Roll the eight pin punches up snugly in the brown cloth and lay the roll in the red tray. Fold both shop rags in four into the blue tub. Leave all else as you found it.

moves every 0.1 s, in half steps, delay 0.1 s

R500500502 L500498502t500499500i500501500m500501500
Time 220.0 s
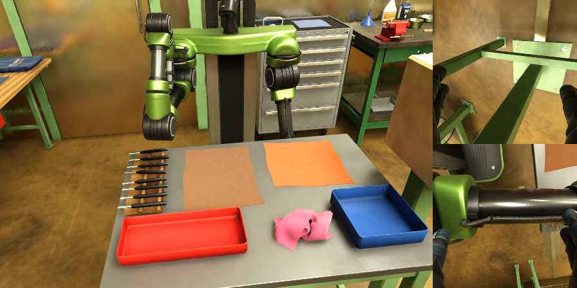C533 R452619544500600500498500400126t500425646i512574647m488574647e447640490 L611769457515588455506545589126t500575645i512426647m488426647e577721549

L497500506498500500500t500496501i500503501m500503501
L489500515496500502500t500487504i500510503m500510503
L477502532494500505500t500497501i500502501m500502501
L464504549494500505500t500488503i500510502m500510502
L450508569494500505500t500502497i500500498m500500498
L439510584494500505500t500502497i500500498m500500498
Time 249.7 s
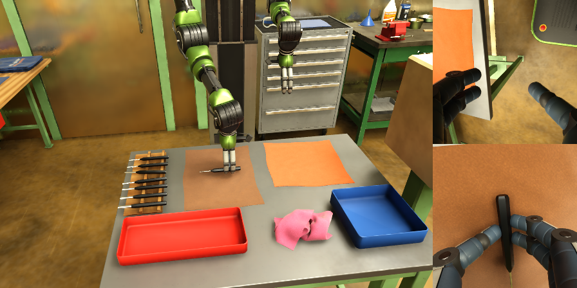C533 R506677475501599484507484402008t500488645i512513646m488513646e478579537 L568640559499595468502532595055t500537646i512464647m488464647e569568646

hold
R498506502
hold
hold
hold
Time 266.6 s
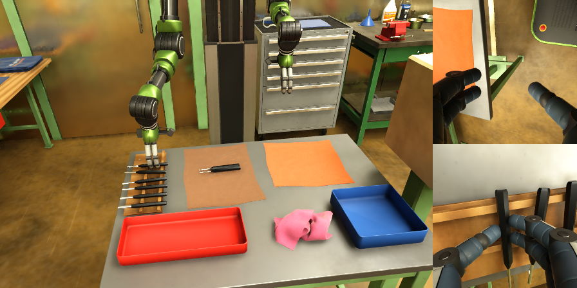C533 R439674482502597478510478403008t500487645i512512647m488512647e454590558 L568640559499595468502532595055t500537646i512464647m488464647e569568646

R500486502496500498500
R500474502492500499500
R502468502492500499500
R502464504492500499500
R506468503492500499500
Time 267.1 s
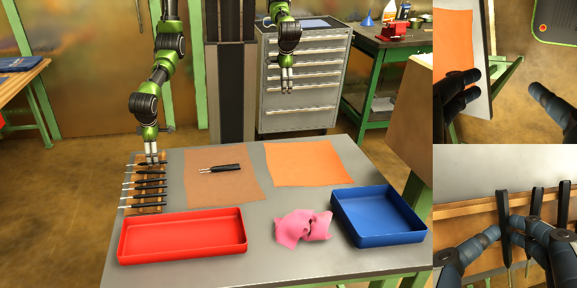C533 R439671482503597475509475404008t500487645i512512647m488512647e454591561 L568640559499595468502532595055t500537646i512464647m488464647e569568646

R516474503
R532484503496498500500
R558488503
R583492505498498500500
R605492505498498500500
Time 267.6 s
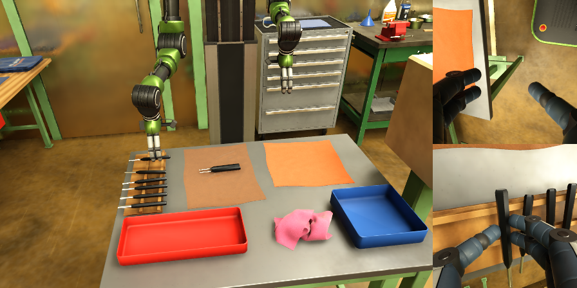C533 R443667482503596471510471405008t500487645i512512647m488512647e455592565 L568640559499595468502532595055t500537646i512464647m488464647e569568646

R619494506
R621496505498498498500
R621496505498498498500
R617500508
R617502506500498500500
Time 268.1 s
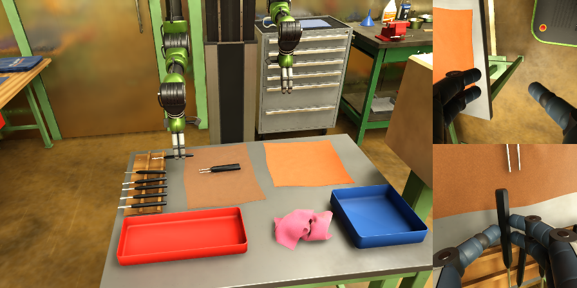C533 R466666483503595470511470405008t500487645i512512647m488512647e459592567 L568640559499595468502532595055t500537646i512464647m488464647e569568646

R619508506502498500500
R621510505
R617516508504498498500
R609516507
R589518506504498498500
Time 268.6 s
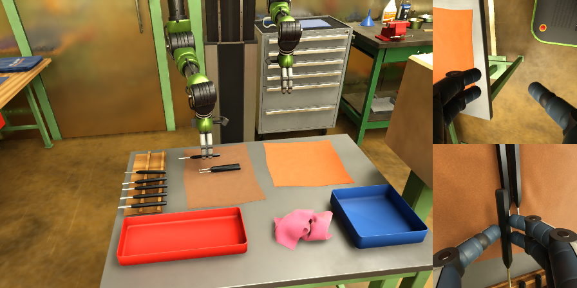C533 R489668484503596471512471405008t500487645i512512647m488512647e464591564 L568640559499595468502532595055t500537646i512464647m488464647e569568646

R567516504
R542518502504498500500
R524518502
R512518501
R506518501502500500500
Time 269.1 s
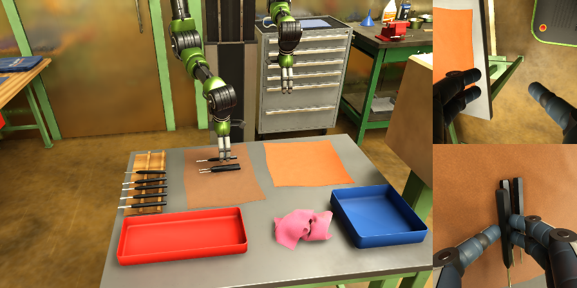C533 R503671484503596473513473405008t500487645i512512647m488512647e469589558 L568640559499595468502532595055t500537646i512464647m488464647e569568646

R502514500
R500512502502500500500
R500506502
hold
hold
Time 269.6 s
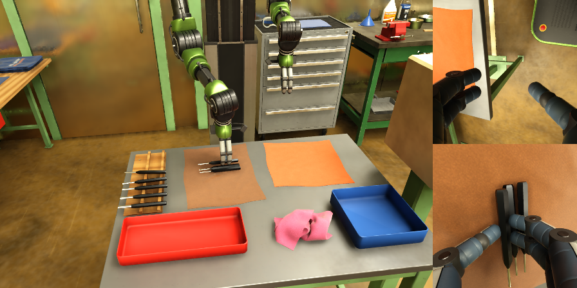C533 R503675484503597474513474404008t500487645i512512647m488512647e470589556 L568640559499595468502532595055t500537646i512464647m488464647e569568646

hold
Rt500508497i500493497m500492497
Rt500501500i500499500m500499500
Rt500499500i500502500m500502500
Rt500498500i500503500m500503500
Rt500497499i500504499m500504499
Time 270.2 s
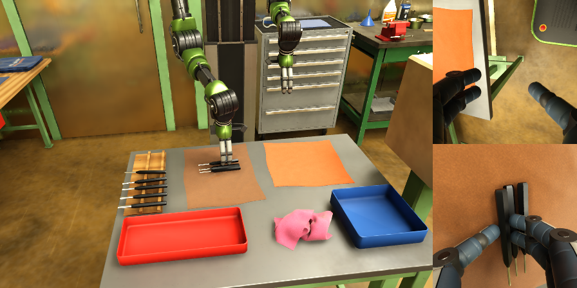C533 R504675484503597475513474404011t500485646i512514647m488513648e470589556 L568640559499595468502532595055t500537646i512464647m488464647e569568646

R498500502t500496500i500504500m500506500
Rt500496500m500504500
hold
Rm500500499
hold
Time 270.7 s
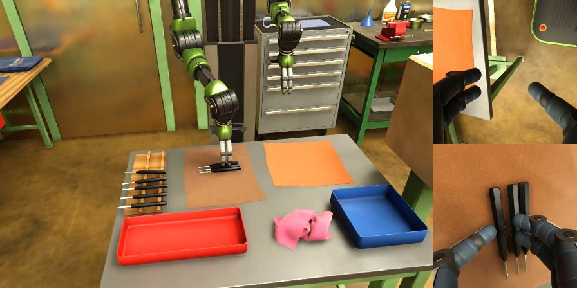C533 R504675484503597474513474404020t500481645i512518647m488519647e470589556 L568640559499595468502532595055t500537646i512464647m488464647e569568646

hold
hold
R500490502t500498500i500503500m500502500
R498482502498500500500
R498472502i500502500
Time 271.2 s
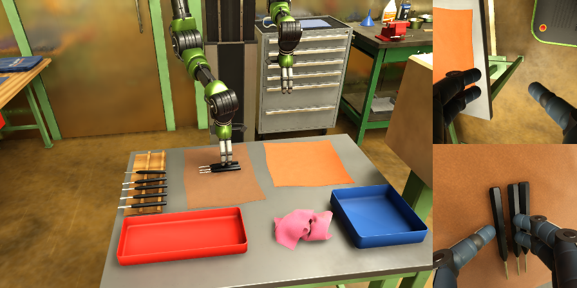C533 R503675484503597475513474404021t500480645i512518647m488519646e470589556 L568640559499595468502532595055t500537646i512464647m488464647e569568646

R494470503496500498500
R482470500496502498500
R465474495496504498500
R441478489496506500500
R418482485498508500500
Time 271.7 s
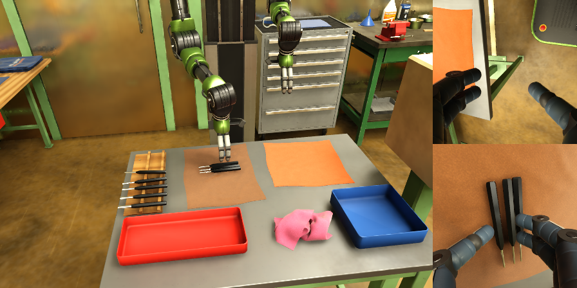C533 R501669484504596472512472405025t500478645i512520647m488520646e468590560 L568640559499595468502532595055t500537646i512464647m488464647e569568646

R396486479498508500500
R383488476496508500500
R377490477496508500500
R379492476496508500500
R382496478
